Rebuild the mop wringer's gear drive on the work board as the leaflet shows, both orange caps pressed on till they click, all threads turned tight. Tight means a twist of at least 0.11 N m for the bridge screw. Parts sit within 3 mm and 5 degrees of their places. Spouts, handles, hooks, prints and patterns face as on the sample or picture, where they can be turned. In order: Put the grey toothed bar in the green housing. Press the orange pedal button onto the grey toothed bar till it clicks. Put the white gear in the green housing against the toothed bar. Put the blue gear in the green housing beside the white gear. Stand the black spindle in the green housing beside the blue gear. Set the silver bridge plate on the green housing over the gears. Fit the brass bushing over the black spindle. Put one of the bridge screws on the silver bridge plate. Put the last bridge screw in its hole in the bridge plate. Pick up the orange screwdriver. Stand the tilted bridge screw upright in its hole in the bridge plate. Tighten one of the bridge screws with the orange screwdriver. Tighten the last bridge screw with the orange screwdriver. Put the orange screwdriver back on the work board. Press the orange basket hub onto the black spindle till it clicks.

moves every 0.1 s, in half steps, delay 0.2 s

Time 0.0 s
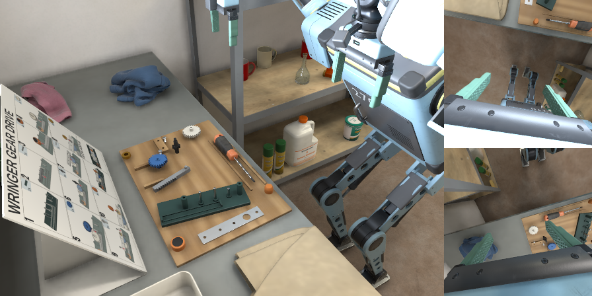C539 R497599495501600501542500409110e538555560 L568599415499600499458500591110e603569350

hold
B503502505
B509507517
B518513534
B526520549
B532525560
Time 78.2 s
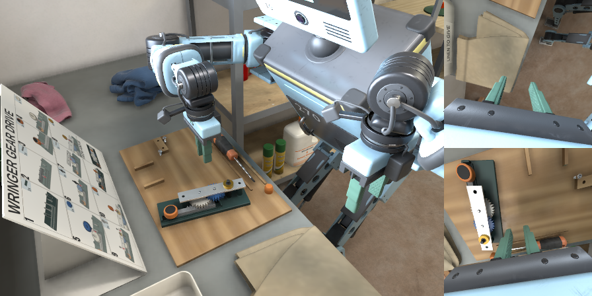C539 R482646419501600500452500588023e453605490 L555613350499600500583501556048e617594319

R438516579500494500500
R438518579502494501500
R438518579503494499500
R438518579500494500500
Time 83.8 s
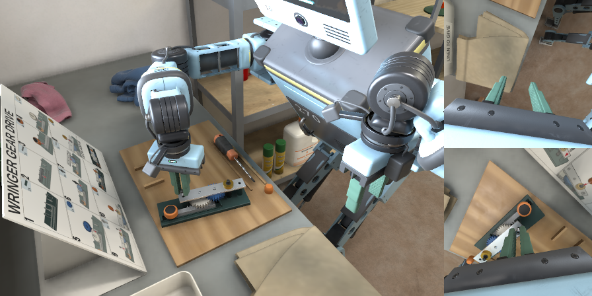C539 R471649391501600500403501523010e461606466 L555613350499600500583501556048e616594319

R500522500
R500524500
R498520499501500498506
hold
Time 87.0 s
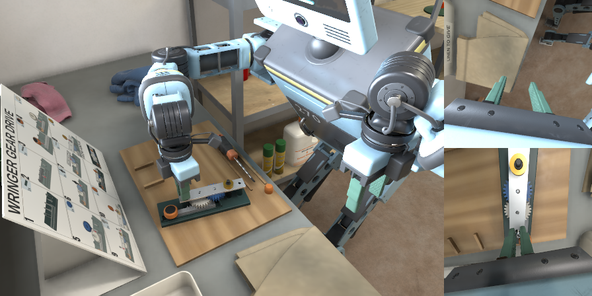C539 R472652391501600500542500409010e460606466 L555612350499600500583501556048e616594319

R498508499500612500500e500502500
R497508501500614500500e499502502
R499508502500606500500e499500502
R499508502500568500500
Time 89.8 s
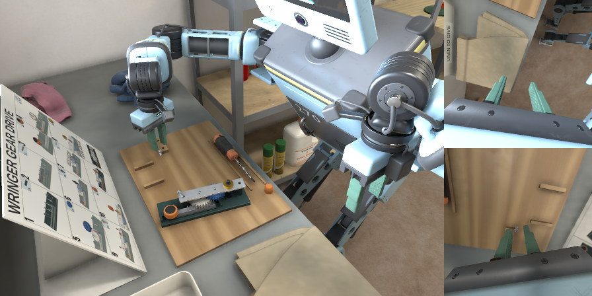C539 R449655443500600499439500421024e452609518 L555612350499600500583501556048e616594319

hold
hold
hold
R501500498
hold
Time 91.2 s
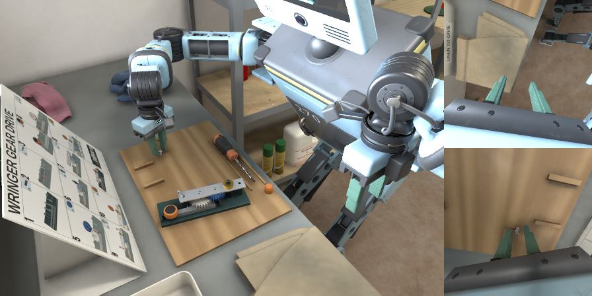C539 R448662444500600500440500420024e452612521 L555613350499600500583501556048e616594319

R500500500500500500496
hold
R500500500500500500496
hold
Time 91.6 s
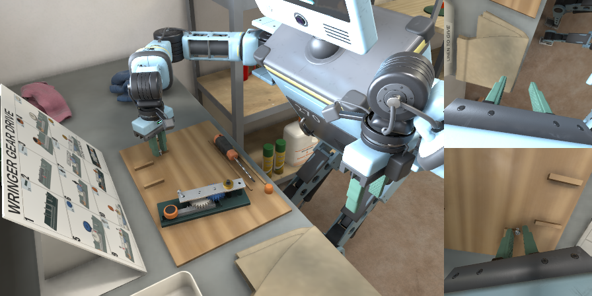C539 R448662444500600500440500420020e452612521 L555613350499600500583501556048e616594319

R500500500500500500496
hold
R500500500500500500497
hold
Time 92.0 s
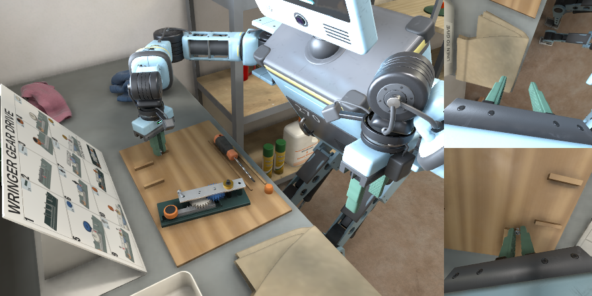C539 R448662444500600500440500420012e452612521 L555613350499600500583501556048e616594319

R500500500500500500497
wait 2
R513480492500492500500
R528464480500482500500
R554462459502460501500
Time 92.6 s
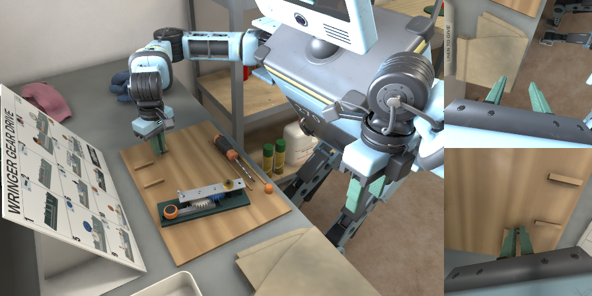C539 R448662444501600500440500420010e452612521 L555613350499600500583501556048e616594319

R574472444500438500500e494478438
R584476436500430500500
R587478435501430498500
R585480434500430500500
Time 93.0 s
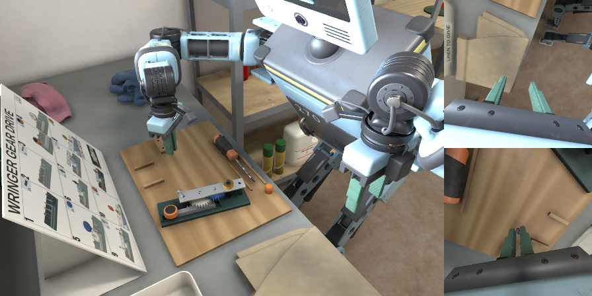C539 R461655434500600500471500404010e451609512 L555613350499600500583501556048e616594319

R586482433500430500500
R588480434500432500500
R587480435500432500500e521480408
R585480434500432500500
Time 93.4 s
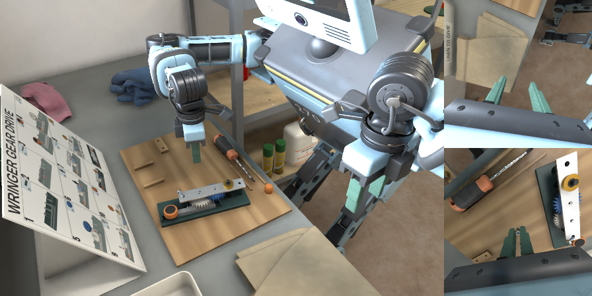C539 R480650420500600500523500403010e452607494 L555613350499600500583501556048e616594319

R584480436500434500500
R578490442501438498500
R565502450500448500500
R537514470498470499500
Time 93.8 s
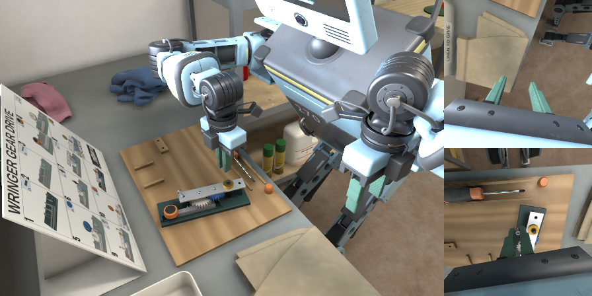C539 R498646406500600500567500425010e458603473 L555613350499600500583501556048e616594319

R513520492498490499500
R499514502
hold
R500500500
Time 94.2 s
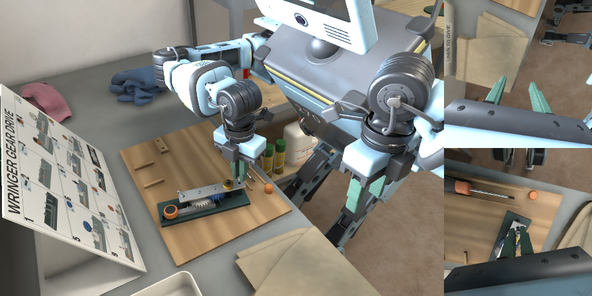C539 R505649401501600500580500440010e462605464 L555613350499600500583501556048e616594319

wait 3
R500502500
R500506500
R500510500
R500514500
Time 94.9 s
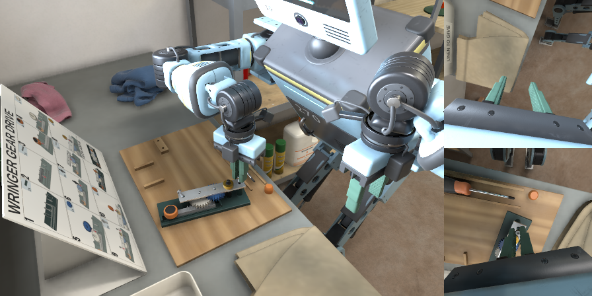C539 R505649401501600500579500439010e462605464 L555613350499600500583501556048e616594319

R500516500
R500516500
R500510500
hold
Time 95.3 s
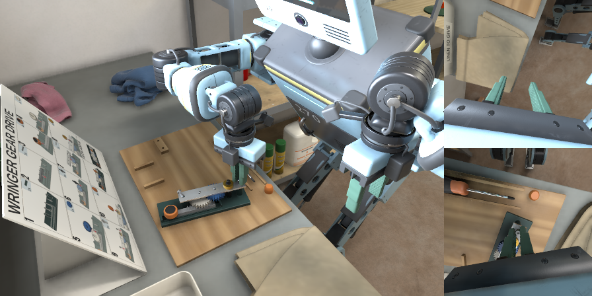C539 R505652401500600500579500439010e462607464 L555613350499600500583501556048e616594319

hold
R500504500500544500500
R500504500500588500500e500494500
R500504500500608500500
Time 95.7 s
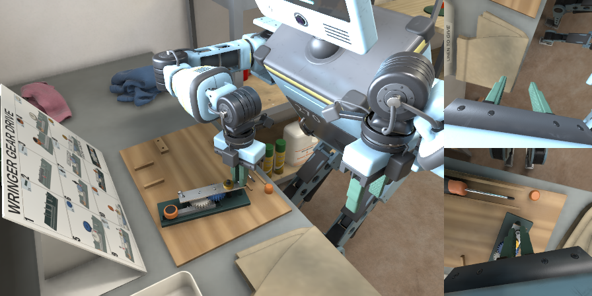C539 R505653401500600500579500439010e462607464 L555613350499600500583501556048e616594319

R500504500500610500500e499488504
R498504499500610500500
R498504499500602500500
R498504499500564500500
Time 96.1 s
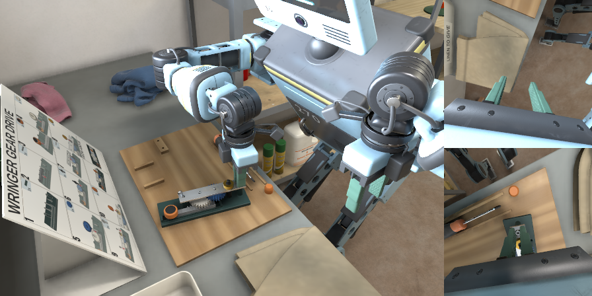C539 R505653401500600500520500402010e462605464 L555612350499600500583501556048e616594319

R498504499500524500500
hold
hold
R498504499500500500506
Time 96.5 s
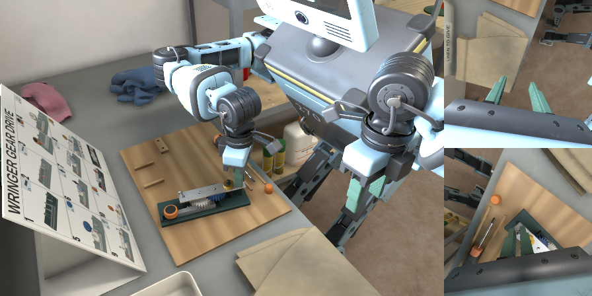C539 R505653401501600500472501404010e462605465 L555613350499600500583501556048e617594319

hold
hold
hold
hold
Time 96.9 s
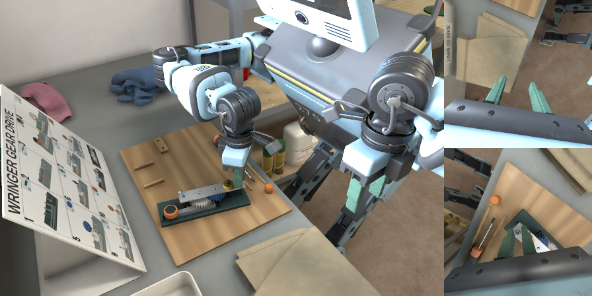C539 R505653401501600500471500404016e462605465 L555613350499600500583501556048e617594319

hold
R500480500
R496456502500496500534 L498502503
R481434514500482500500 L486510524
R460430531500466500500 L469520549500502500500
R436436549500448500500e479456568 L454528572
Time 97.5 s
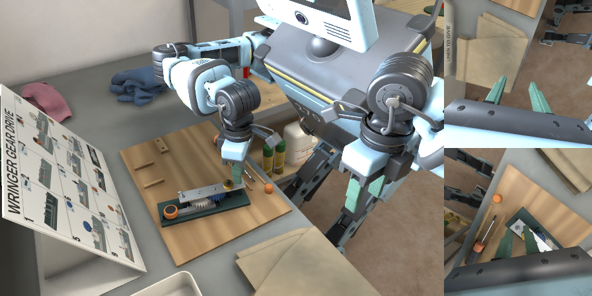C539 R504647402501600500474501403030e462602465 L554613350499600500583501556048e616594319

R419448559500436500500e475456584 L447534585498502499500
R414450563500430500500e479462589 L444536590500504500500
R414450563500428500500e484466588 L444536590
R414454563502430501500e492464584 L446538591500502500500
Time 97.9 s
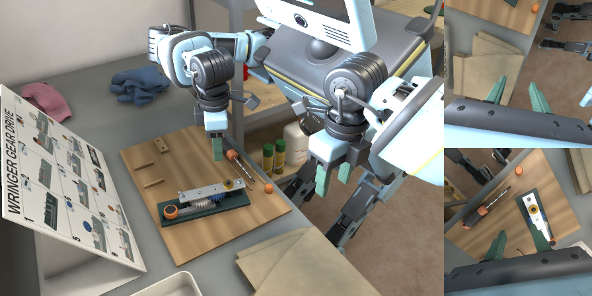C539 R490634412501600500514500401050e457594478 L545619366500600499584501555048e603592319

R414454563502430501500e495474579 L444538590499502502500
R413454565500428500500e500476575 L444538590502504501500
R414452563500428500500e500488568 L444538590
R414452563500430500500e503490560 L444536590500502500500
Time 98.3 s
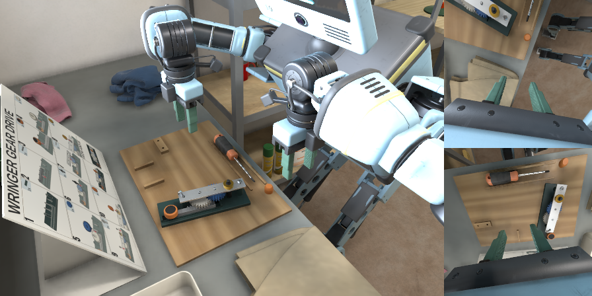C539 R471624426501600500561500421050e455588496 L533628386499600498585501553048e581588324

R414454563502428501500e508484553 L444536590500502500500
R414454563502428501500e506492545 L444536590502502501500
R416454564500428500500e504498537 L447538590501504503500
R414454563500428500500e504498529 L444538590
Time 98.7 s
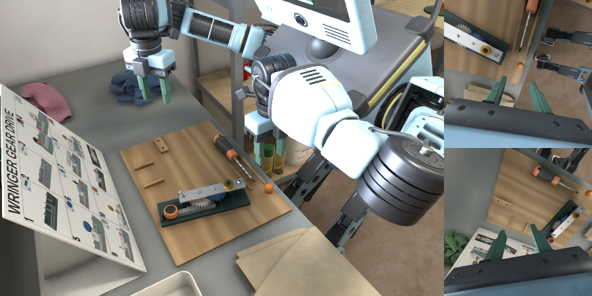C539 R452613439501600500593499463050e456585510 L521636405500600499586501551048e559587335

R418454561499432502500e509484523 L444536590502502501500
R435464546501446503500e512478518 L444536590502502501500
R458476530501464503500e510478509 L445538589500504500500
R479490513502482501500e506484502 L446538587
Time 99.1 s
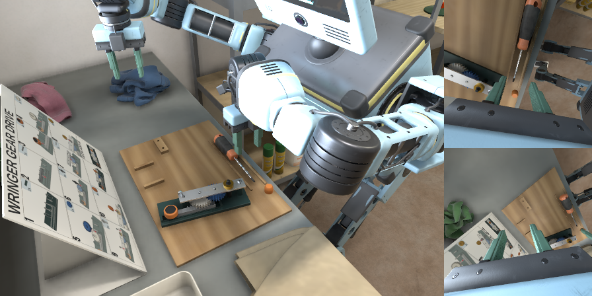C539 R435604453501600499599499512050e457583517 L509644425499600499587501549048e541589352

Re502496501 L451538580502502501500
R500500500 L468532551
L486526517
hold
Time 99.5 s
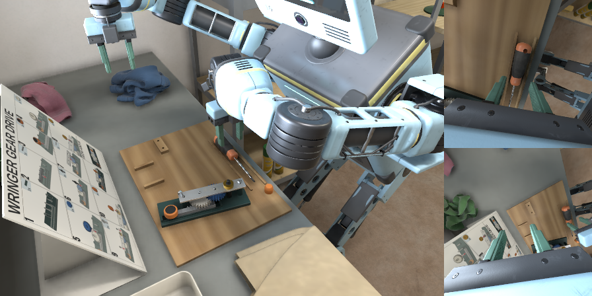C539 R431602455501600500597499523050e458580518 L499652443500600499588501547048e529593370

L499504497
hold
hold
hold
R501500498 L499518497
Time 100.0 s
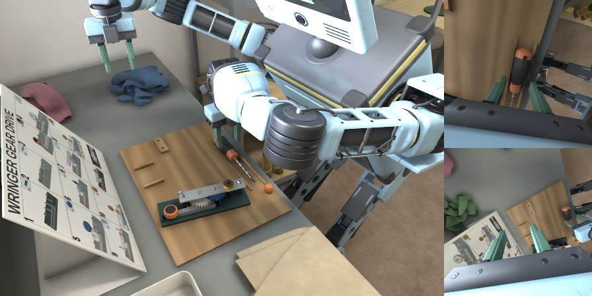C539 R431602455501600500597499523050e458580518 L498654444499600499588501548048e528595373

L499536497
L501542498
L500536500
L500520500
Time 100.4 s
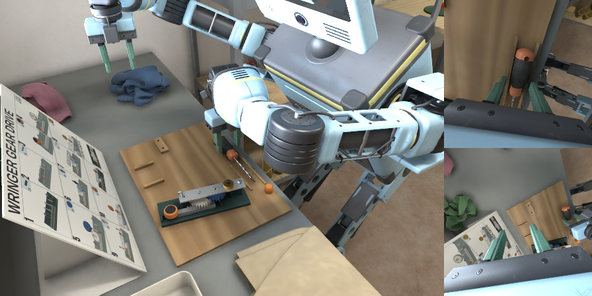C539 R431601455501600500597499523050e458580518 L498659443499600499588501548048e528597372

hold
hold
L500502500500500500460
L500502500500500500460
L500502500500500500460
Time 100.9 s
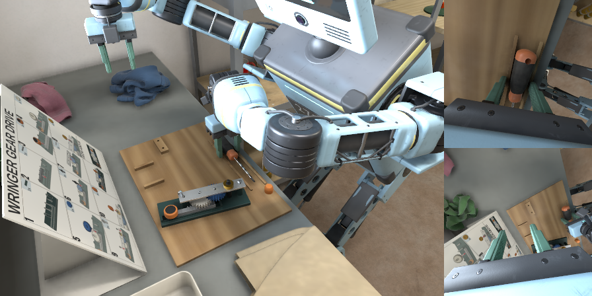C539 R431601455501600500597499523050e458580518 L498663443499600500588501547048e527600372

L500502500500500500490
L500502500500500500490
L500500500500500500490
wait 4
L500476500
L498450499502500501500e508470496
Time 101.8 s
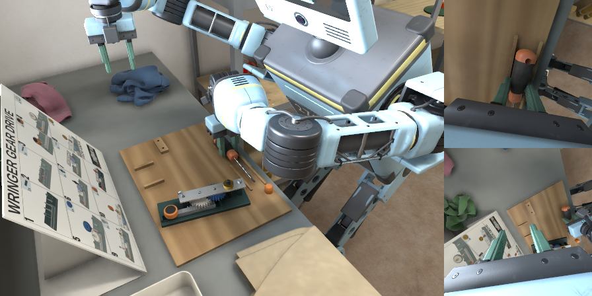C539 R431602455501600500597499523050e458580518 L498663443499600500588501547032e527600372

L492430490510500507500e518464473
L486420481523500513500e530478441
R500500500500498500500 L480418469535500519500e541496417
L475420466542500523500e550508408
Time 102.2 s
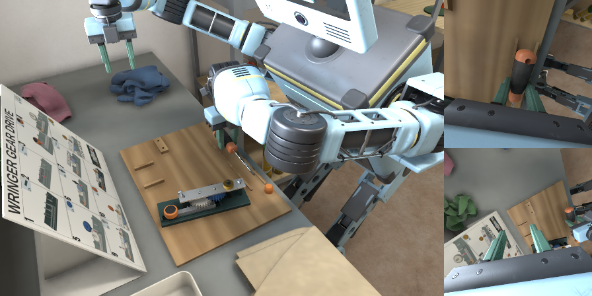C539 R431601455501600500597499523050e458580518 L497654443497600503588501547032e529595370

R500502500500500500500 L474424463545500523500e553524408
R503498495500498500500 L474422463546500524500e556532417
R515490474500480500500 L472422459547500527500e560538422
R531482451500460500500 L471426457547500527500
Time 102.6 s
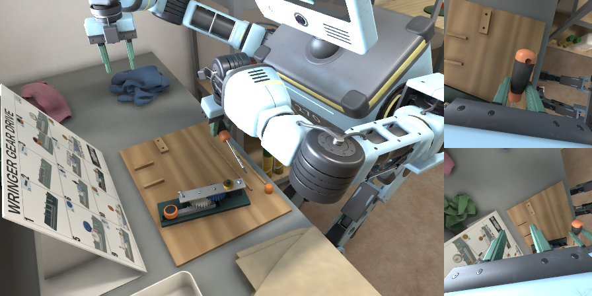C539 R431602455501600500597499524050e458580518 L493636436482593531588501548032e539596351

R544472431500444500500e506472444 L469438446548500525500
R551468416500434500500e512466431 L466450436546500524500
R556466410500428500500e516464422 L463466429544500525500
R556468410500426500500e519470419 L461478426542500523500
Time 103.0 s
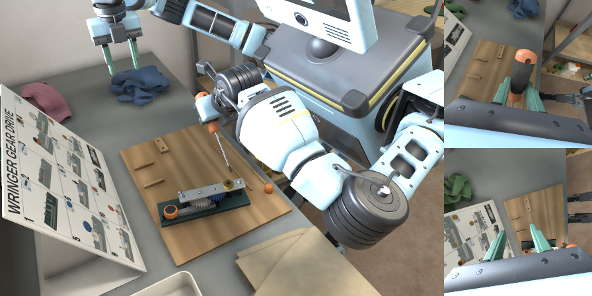C539 R437598446501600500588499548050e459577511 L486621427466572561588501548032e552607336

R556474413499428502500e521476422 L460484423542500523500
R555482414500430500500e522486421 L462486421542500523500
R551490416500432500500e524490422 L463486422540500522500
R550496418498432499500e526494426 L466486424539500521500
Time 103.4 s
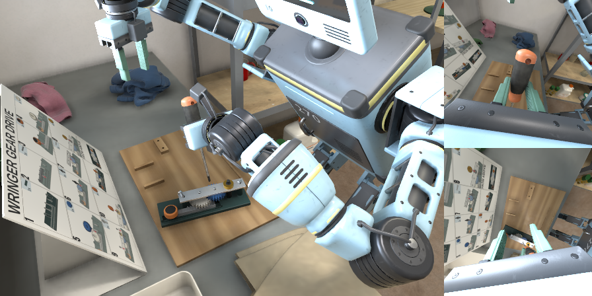C539 R449591427500600500550499586050e463571494 L478614411456542580588501548032e562625330

R549500420498434499500e527500427 L473490441531500518500
R551504421500436500500e533500426 L482492462521500512500
R550506423499436502500e536500425 L492494483
R547506426499438502500e540502430
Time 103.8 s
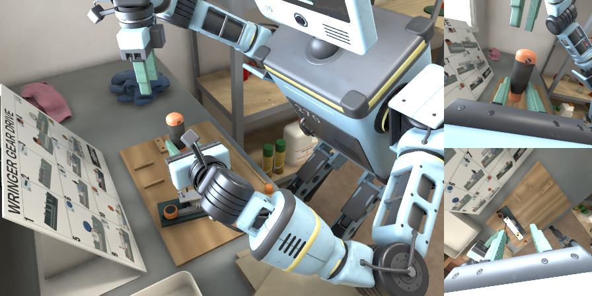C539 R460590409501600500502500600050e468569477 L471611395452511587588501548032e565640332

R537504441500450500500 L500500500500500500500
R524502461500466500500
R512502482 L499500502
R503500495498496499500
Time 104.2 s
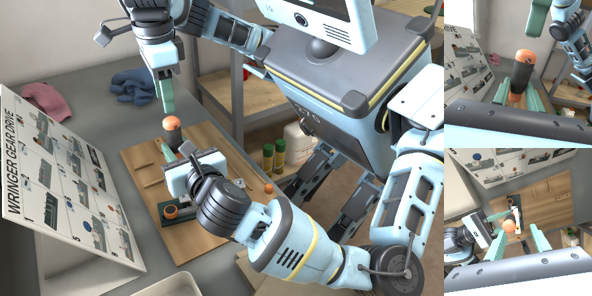C539 R470591393501600501459500591050e477569462 L470611392452507588588501548032e565642333

hold
hold
hold
R494502513500526500496 L513498480
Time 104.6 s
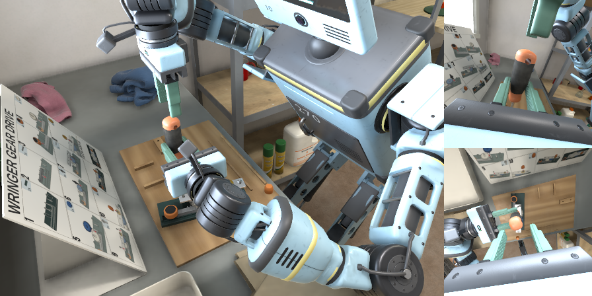C539 R471591391501600500453500588050e478570460 L470611393452507588588501548032e565642333

R488502525500554500500 L528496459
R481506535500576500496e475494541 L540494440
R479510539502592501500e475494548 L546494432
R479514539502600501496e475498548 L549492427
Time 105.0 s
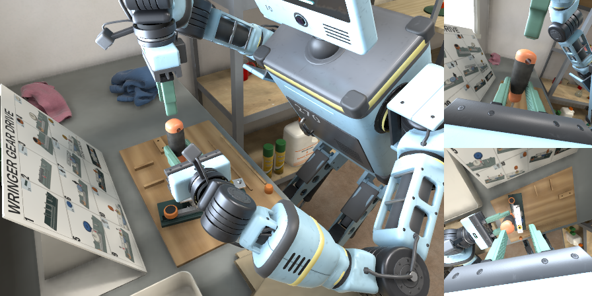C539 R470591394501600500471500596046e476570462 L473610388452507588588501548032e568642331

R478520536500602500500e475500544 L549492427
R478526533500602500496e477502542 L549494427
R478528529498602499500e479502542 L549492427
R482532524497602493496e478510540 L549490427
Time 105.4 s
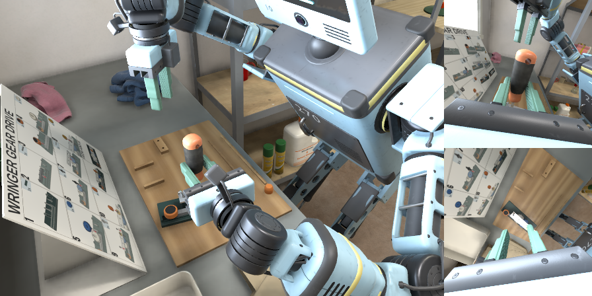C539 R466594401500600500531500595038e471569472 L481609375452507588588501548032e578641327

R485536519493602486500e475514544 L547492430
R486540514488602478496e471520550 L537494445
R486542510487600469500e469528556 L525498466502502501500
R488544507490600462496e470532555 L510500485
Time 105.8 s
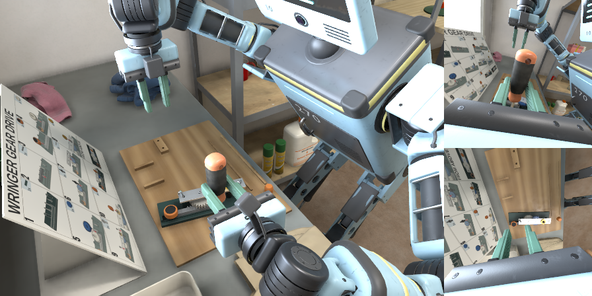C539 R461602407504600497592497539030e466571482 L493607357452507588588501548032e587639323

R492544502490598457500e473534554
R496544499495596453500e475538551 L500498500
R497546498501594448500e479538546
R497548493505592443500e482536541
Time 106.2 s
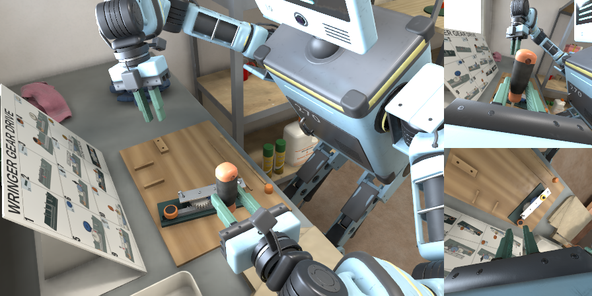C539 R459611408521595479591473468022e459577494 L496607352453506588588501547032e589639323

R498550492509588441500e484538538
R499550490515586435500e486540532
R503546488518580430500e488540525
R506548484520576427500e488544521
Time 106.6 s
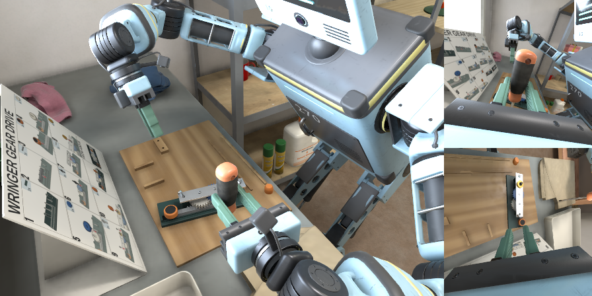C539 R459621407538584462534449421022e455585503 L496607353453506588588501547032e589639323

R510548482524572425500e486562517
R511548481528566422500e486586510
R513544477528558422500e488596507
R516544477511538437500e494596506
